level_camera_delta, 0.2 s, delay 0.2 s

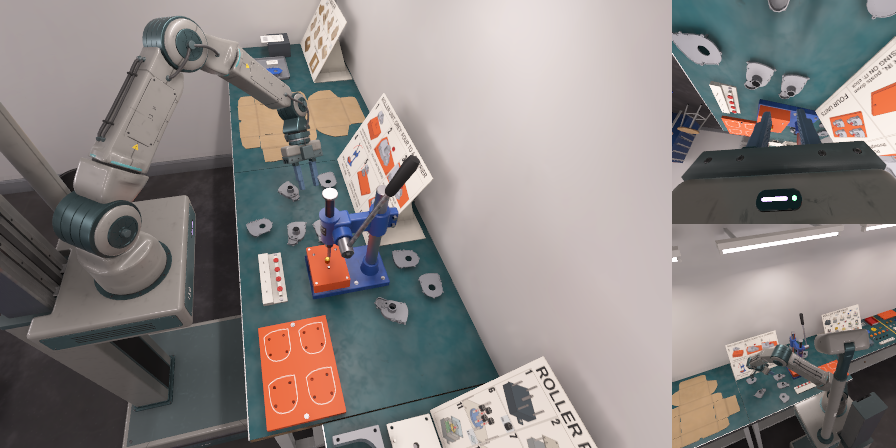R -64 747 771, 21 82 -54, 84 13 52, 36. Camera 888, 2 77 64, 100 -2 0

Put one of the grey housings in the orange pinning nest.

R539578465493534482500
